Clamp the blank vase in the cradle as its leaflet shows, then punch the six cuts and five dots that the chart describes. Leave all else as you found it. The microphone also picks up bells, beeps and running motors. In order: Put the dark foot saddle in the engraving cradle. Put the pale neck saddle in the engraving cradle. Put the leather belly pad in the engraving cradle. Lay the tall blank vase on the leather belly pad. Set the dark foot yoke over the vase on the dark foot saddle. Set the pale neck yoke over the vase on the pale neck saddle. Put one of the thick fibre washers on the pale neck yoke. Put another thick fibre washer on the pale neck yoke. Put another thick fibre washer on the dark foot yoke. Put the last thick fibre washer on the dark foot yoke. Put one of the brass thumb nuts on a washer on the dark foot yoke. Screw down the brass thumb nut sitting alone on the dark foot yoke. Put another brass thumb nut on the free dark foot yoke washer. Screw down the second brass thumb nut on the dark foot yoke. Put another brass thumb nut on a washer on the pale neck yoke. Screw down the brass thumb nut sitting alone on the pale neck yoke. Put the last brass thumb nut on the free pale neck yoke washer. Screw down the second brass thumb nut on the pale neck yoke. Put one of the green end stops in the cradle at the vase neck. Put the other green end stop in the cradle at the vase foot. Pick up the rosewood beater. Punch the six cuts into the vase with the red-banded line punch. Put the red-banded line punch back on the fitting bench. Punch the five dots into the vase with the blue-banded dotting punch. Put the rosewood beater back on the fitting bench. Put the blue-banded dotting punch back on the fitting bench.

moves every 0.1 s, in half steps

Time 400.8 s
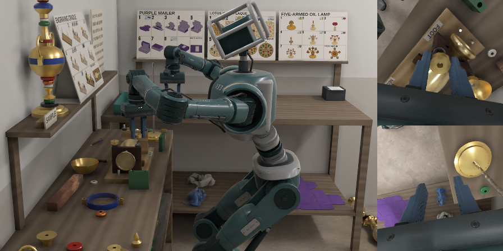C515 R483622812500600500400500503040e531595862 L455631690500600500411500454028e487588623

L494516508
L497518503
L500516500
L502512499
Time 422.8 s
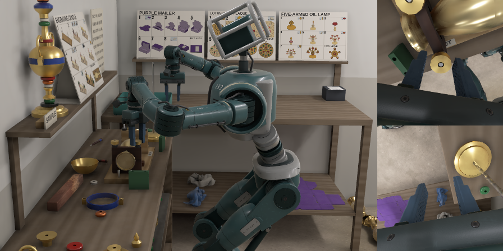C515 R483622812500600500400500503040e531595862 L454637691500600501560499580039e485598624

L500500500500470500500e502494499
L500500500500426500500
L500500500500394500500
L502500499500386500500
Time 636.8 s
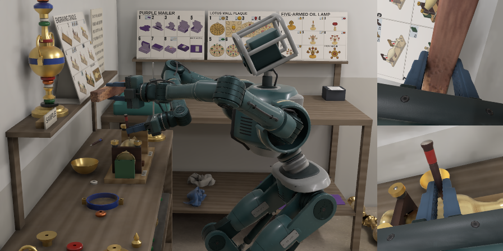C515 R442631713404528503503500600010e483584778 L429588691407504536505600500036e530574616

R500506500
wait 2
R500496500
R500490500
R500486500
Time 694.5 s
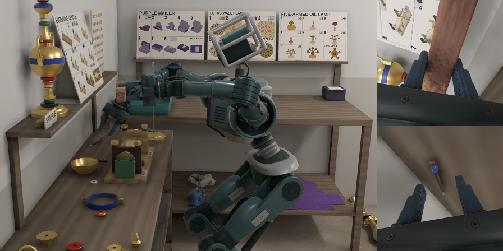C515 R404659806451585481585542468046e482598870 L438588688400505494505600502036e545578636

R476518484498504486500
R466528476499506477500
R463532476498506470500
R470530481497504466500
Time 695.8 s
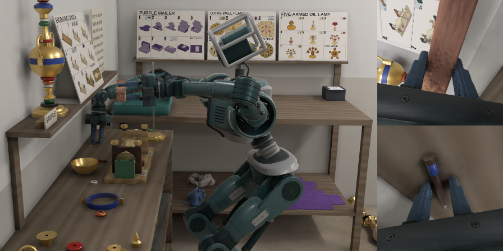C515 R396670800492598480593500464027e464603847 L438588688400505494505600502036e545578636

hold
R500500500
hold
hold
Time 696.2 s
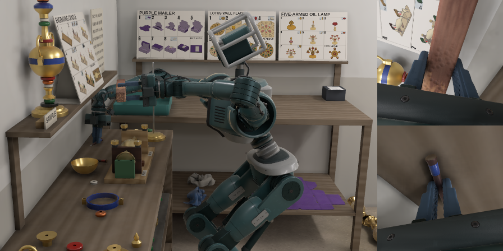C515 R396670800493598480593500464010e464603847 L438588688400505494505600502036e545578636

hold
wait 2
R500500500500500500514
R500500500500500500507
hold
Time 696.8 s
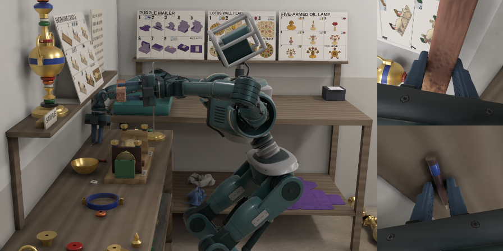C515 R396670800493598480593500464017e464603847 L438588688400505494505600502036e545578636

hold
R500502500
R501504502
R501506502500500500483
hold
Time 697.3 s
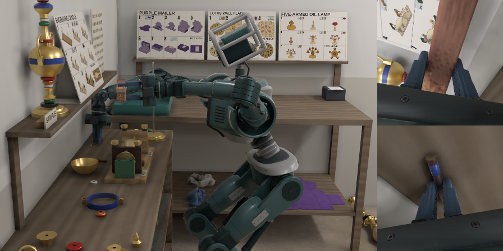C515 R396670800492598480593500464010e464603847 L439588688400505494505600502036e545578636

hold
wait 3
R498486501503500500500
R498468501503500503500
R497464500502500514500
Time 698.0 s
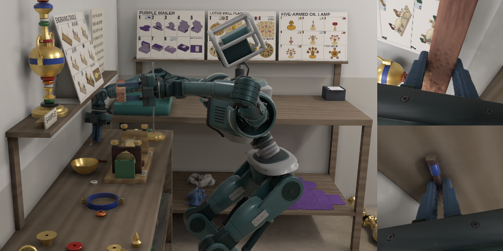C515 R395667801492598481593501464010e465602848 L438588688400505494505600502036e545578636

R501476502501500526500
R504486502500500534500
R510480499500500537500
R523466499500500537500e540476553
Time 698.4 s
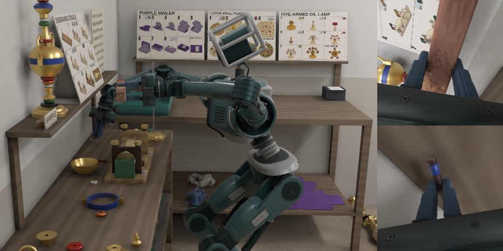C515 R396663801470594482591522464010e470598857 L438588688400505494505600502036e545578636

R535452501500498534500e547474555
R549436514504490526500e553476555
R556424528509480513500
R558418543514474501500
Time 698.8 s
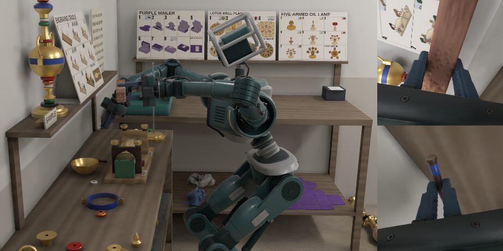C515 R405650804454587482587540471010e481593869 L438588688400505494505600502036e545578636

R557418551516470494500
R555418555518468490500
R554420551518466490500
R553424544519466491500
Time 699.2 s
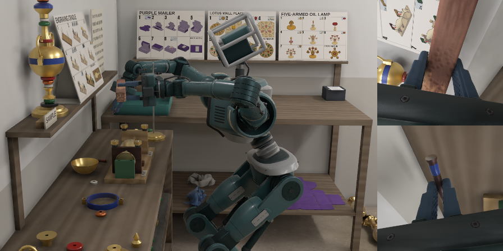C515 R417633814461591483592539496010e491593876 L438588688400505494505600502036e545578636

R553426534519466491500
R548432516520466493500
R547436499519466494500e506468492
R543444479520466496500
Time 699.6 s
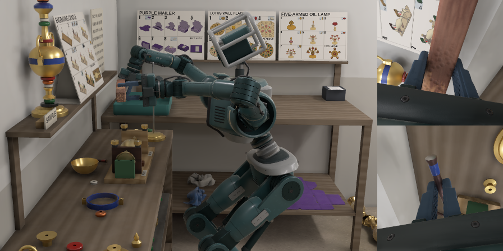C515 R427619818468594487591534523010e494589878 L438588688400505494505600502036e545578636

R538452462520466499500
R534460442520466499500
R531464426520466501500
R526470411518468503500
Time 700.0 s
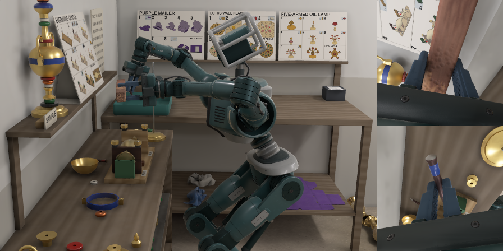C515 R435610807470595494583529549010e490580870 L438588688400505494505600502036e545578636

R524476403518468503500
R520480398517468504500e469444424
R521480395518468506500
R522480397518468506500
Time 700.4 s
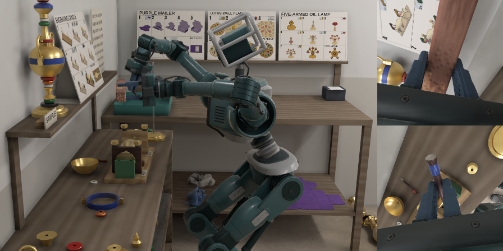C515 R439606786468595500568523570010e484569855 L438588688400505494505600502036e545578636

R523480395518468506500
R520480398517470504500
R520480401515470505500
R518482411514474504500
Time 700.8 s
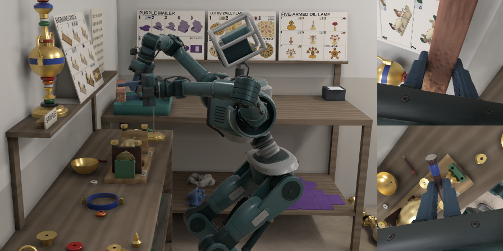C515 R444602765465593505550515585010e480561835 L438588688400505494505600502036e545578636

R515484426511478504500e503478426
R509490450508484503500
R505492469505490503500
R503496485
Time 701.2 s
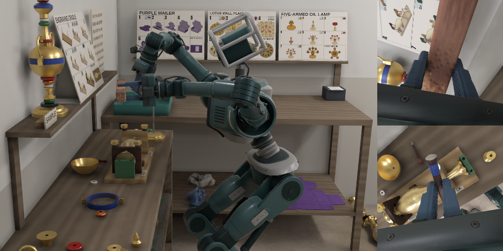C515 R446599753462592507539509592010e480558823 L438588688400505494505600502036e545578636

R502498496500498500500
hold
hold
hold
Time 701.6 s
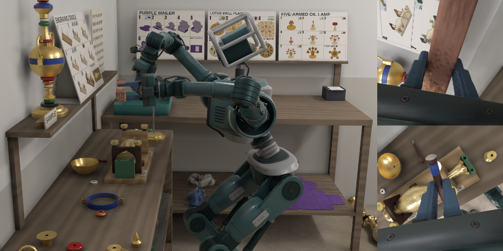C515 R447599753462592506538509592010e480558822 L438588688400505494505600502036e545578636

B498504500
B495511500
B491518500
B489524500
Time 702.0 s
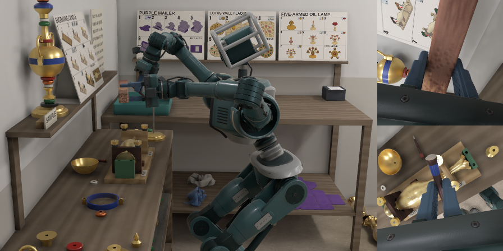C515 R450599748462592506538509592010e483558819 L442588683400505494505600502036e548578633

B486529500
B485533500
B483535500
B483535500
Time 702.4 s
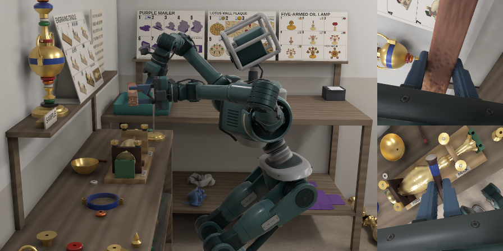C515 R460599736462592506538509592010e492558808 L452588671400505494505600502036e557578622

R500500500 B485532500
B487528500
B489523500
B491517500
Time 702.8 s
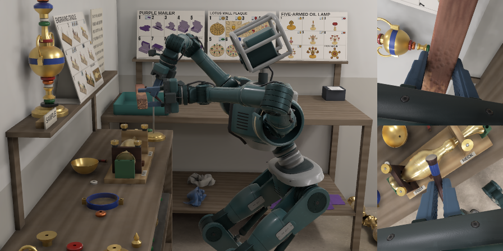C515 R468599727462592507538509592010e500558797 L459588662400505494505600502036e565578611

B495509500
hold
hold
hold
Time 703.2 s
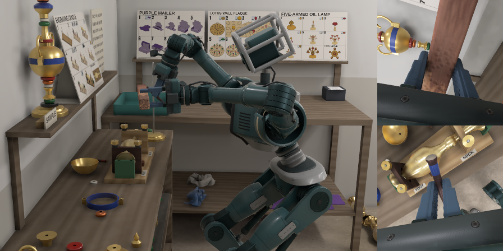C515 R468599726462592506538509592010e502558795 L460588661400505494505600502036e567578609

hold
R493516498503494503500
R485536497504488505500
R475560492507482508500
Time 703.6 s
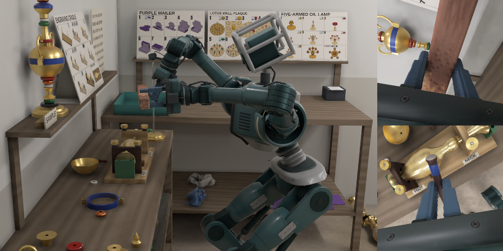C515 R466604725459591506533508594010e501559796 L460588661400505494505600502036e567578609

R468574491509476511500
R464586489510472512500
R460592490510470515500
R465584490509474513500
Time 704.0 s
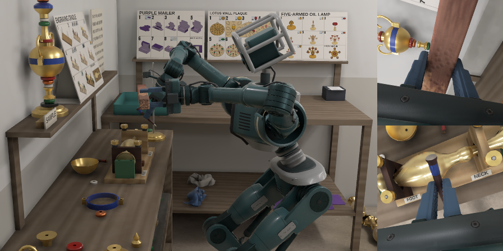C515 R458622723450586504513503599010e495565795 L460588661400505494505600502036e567578609

R472566492506478510500
R482546494505484506500
R489528496504490505500
R495514497
